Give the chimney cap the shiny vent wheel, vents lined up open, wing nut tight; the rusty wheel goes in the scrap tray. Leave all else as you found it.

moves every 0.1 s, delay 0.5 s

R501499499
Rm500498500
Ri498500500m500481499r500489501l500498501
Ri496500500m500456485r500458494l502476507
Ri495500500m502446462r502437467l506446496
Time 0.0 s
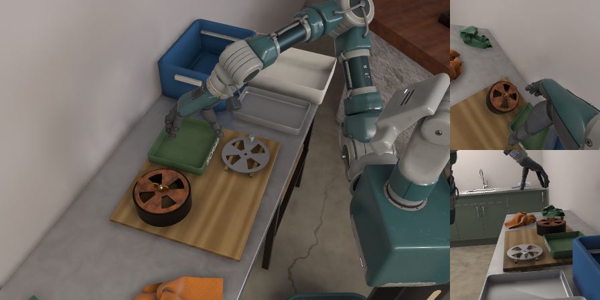C548 R481677421499600500400499498096t515488623i521606624m504606625r487607622l472604602e572627472

Rm502461457r503451448l507440468
Ri498500500m502484471l505464455
Rl501491466
Rm500499494l500501485
Ri500499500m500500495r500501495l500501494
R499502498500503500500t500506502i500494502
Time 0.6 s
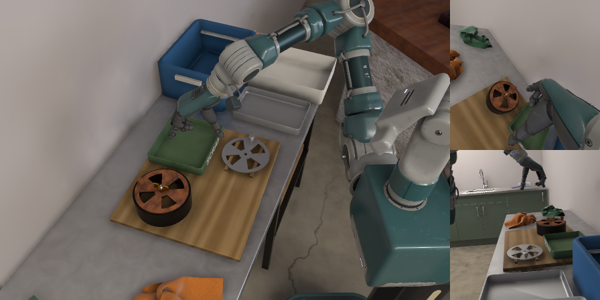C548 R481676421499600500400499498073t515488623i516604624m506547590r489542589l477548596e572627472

R496505498499507500500t500511501i500489501
R492508497498511501500t500511501i500485501
R489510496497515501500t500511500i500489500
R487512496496518501500t500511500i500490500e486490487
R487512496496519501500t500511500i500489500e482495491
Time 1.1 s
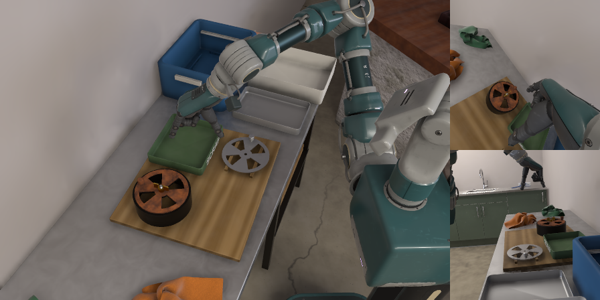C548 R481677421499600500400499499070t515489623i515603624m506543574r490540567l479539560e572626472

R487512496496519502500t500511500i500489500e480500494
R487512496496519502500t500510500i500489500e478502495
R487514496496519502500t500510500i500488500e477504494
R487516496497519503500t500509500i500494500e476505494
R487518496497518503500t500509500i500494500e474507494
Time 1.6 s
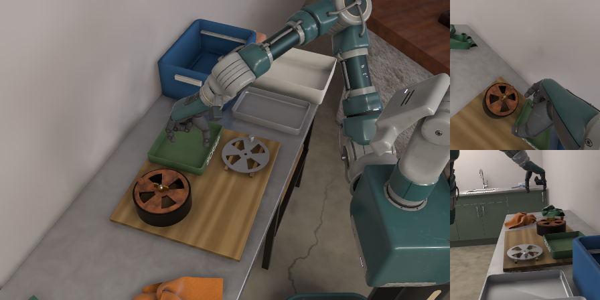C548 R475682420498600494403499525040t515508625i515582626m506543574r490540566l479539559e566622466

R487519495497518503500t500503499i500493498e473508494
R487521495497519503500t501515496i502481495m500500498r500500498l500500498e471510494
R488524495497519503500t500503500i499500500m500500501r500501500l501500500e470513493
R488526496498519503500t501509498i501494498m500500499r500500499l500500499e469517494
R488528496498519504500t499496501i498509502m500500501r500500501l500500501e467522495
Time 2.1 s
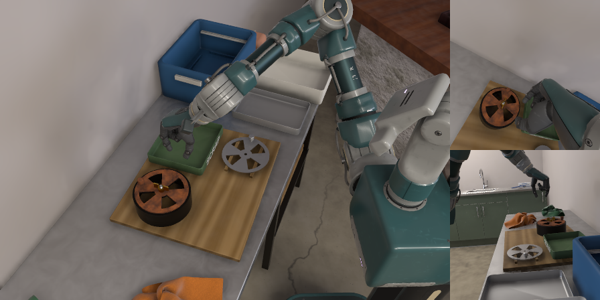C548 R468690418491599490416498555018t515523625i516569626m506543574r490540566l479539559e554623463

R488529496498518504500t499496501e467525495
R488530496498517504500i499507502e470521491
R490526496499514503500e475515489
R493519496499511503500e482512491
R497510497499506502500e489510496
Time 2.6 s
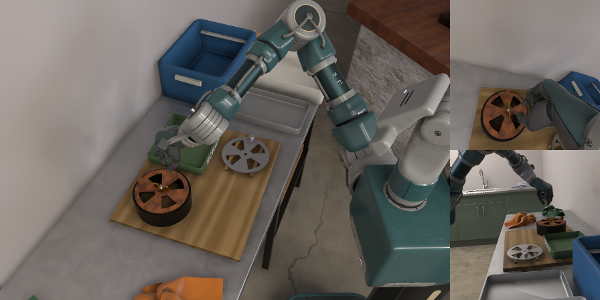C548 R460702417482598489438498579004t516533623i516559623m506543573r490540565l479539559e539630459

R500504499500503501500
hold
hold
hold
hold
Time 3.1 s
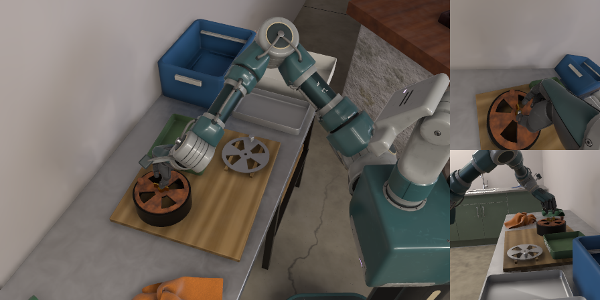C548 R455713415476597491457497590012t515527624i515565625m506543574r490540566l479539559e528637455

hold
R502499498
hold
hold
hold
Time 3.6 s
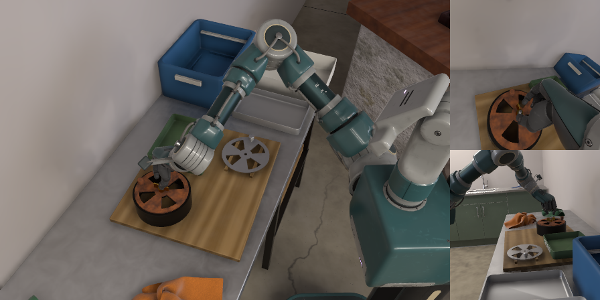C548 R455713415475597492458497591012t515527624i515565625m506543574r490540566l479539559e528638455

R501506502500499500500
R501513503
R501518503
R501517501500499499500t500503500i500497500
R501511500501492498500t500505500i500495500
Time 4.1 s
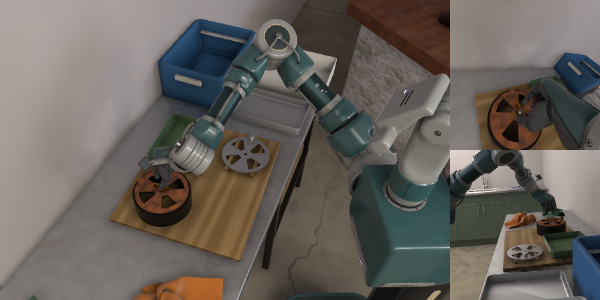C548 R455713415475596491458497591012t515527624i515565625m506543574r490540566l479539559e528637455

R501504500502485497500t500505500i500495500
R501500500502481497500t500504500i500495500
R501499500502481497500t500499500i500499500
R500499500503481497500t500505499i501494498m500500499r500500499
R500499500504481497500t500510497i502488496m500500497r500500497l500500498
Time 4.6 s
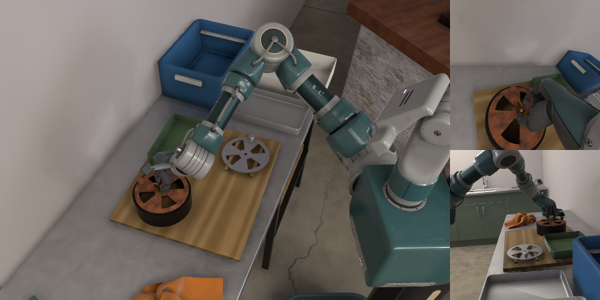C548 R455721416477597491454498589008t515530624i515563626m506543574r490540566l479539559e526640456

R500499499504480497500t500516495i503484494l501500497
R500499499503480497500m500500497r500500497
R500499499503480497500m500500497r500500497l501501497
R500499498504480498500m500500497r500500497
R500499498504480498500m500500497r500500497l500500498e507507510
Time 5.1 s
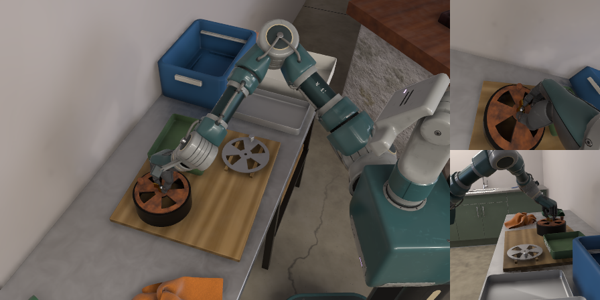C548 R455721417486598490428497569006t518531625i515560626m506544573r490540565l479539559e531641462

R500499498504480498500m500500497r500500497l500500498
R499499497504480498500t493508498i501491498m500500497l500500498
R500499497504479499500t494506498i501493498r500501499
R500499497504480499500t494503499i501496499m500500501r500501501l500500501
R501500498504482500500t497498500i500502500m500500502r499500503l501499502
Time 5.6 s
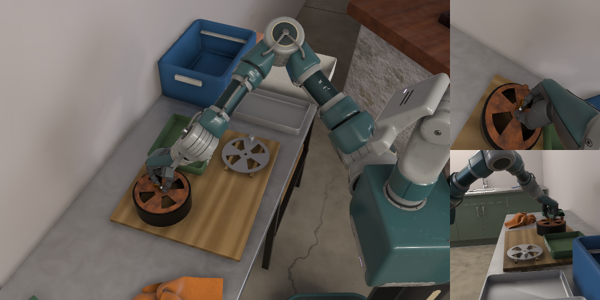C548 R455721417494600494409497541004t523533624i516560625m506544568r490540560l479540554e535642466

R501500498503488500500t497495500i499506500m500500507r499500507l500499505
Ri499506500
Rt498496500i500505500m500500505r500500504
Ri500502500l500500502
hold
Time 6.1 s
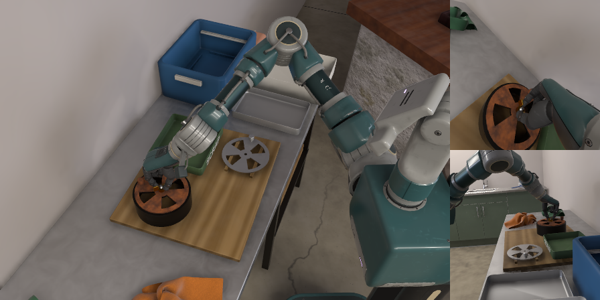C548 R455720416497600500400497509005t517532624i516560625m506544567r490540560l479540554e537644468

Rt499500500
R502499498t500497500i500503500
R507498489t500493500i500507500
R514497480t500493500
R524497481t500496500i500504500
